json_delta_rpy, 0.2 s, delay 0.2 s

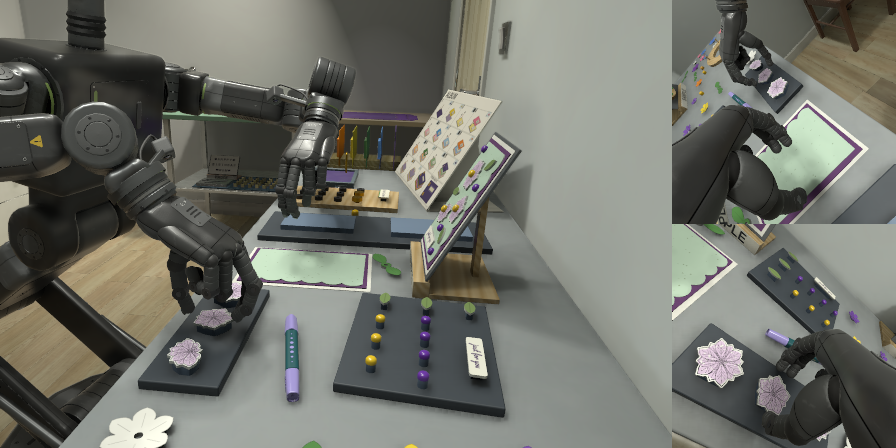R 494 -331 42, 0 0 -100, 98 19 0, 48, tips 15 16 124, 23 78 126, 6 79 125, -10 40 66, -21 39 59. L 497 -54 92, 0 0 -100, 5 100 0, 49, tips 15 -15 125, 24 -79 125, 6 -79 126, -10 -40 66, -22 -39 59. Base. Camera 778 -786 325, -27 91 -32, 96 29 3

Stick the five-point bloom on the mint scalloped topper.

{"right": {"position": {"x": 0.3, "y": -0.4, "z": -5.0}}}
